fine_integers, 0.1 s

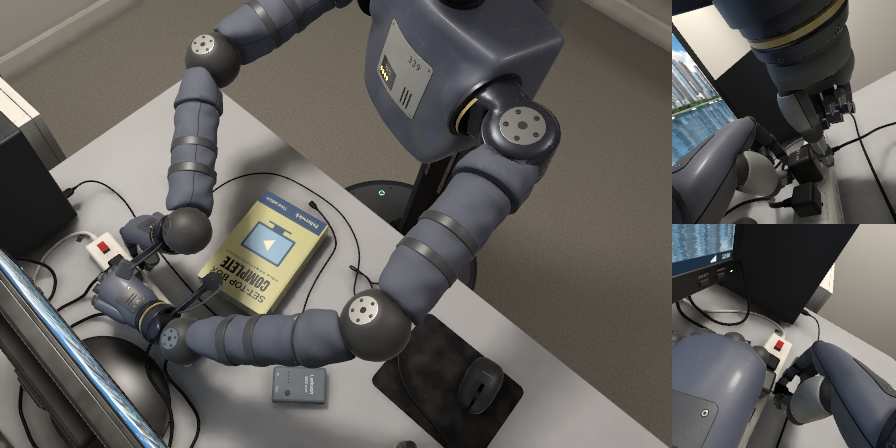R 624 9 60, 19 8 -98, 36 -93 -1, 1, tips 12 37 123, 16 60 126, 7 45 63, -10 43 56, -22 42 51. L 673 34 65, 19 -53 -83, -44 71 -55, 0, tips 13 -38 124, 16 -57 125, 6 -43 74, -10 -40 66, -21 -39 59. Base. Camera 565 522 1028, -27 -40 -88, -89 45 7
62353,919,6035,-30323,-5607,-3071,65,1248,3670,12339,1551,5997,12551,660,4472,6263,-999,4300,5566,-2203,4201,5087,67251,3383,6529,-7645,28536,-9060,0,1337,-3781,12430,1598,-5685,12508,636,-4337,7436,-990,-4048,6601,-2147,-3934,5929,0,0,0

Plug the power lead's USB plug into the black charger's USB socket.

62875,1298,6272,-30178,-5467,-3260,0,2587,7733,9920,2659,1694,9693,656,4480,6264,-1007,4312,5530,-2166,4202,5096,66446,2776,6411,-7582,28640,-9148,0,2830,-3674,12437,1592,-5640,12487,634,-4329,7437,-997,-4016,6650,-2123,-3934,5933,-1,-1,2
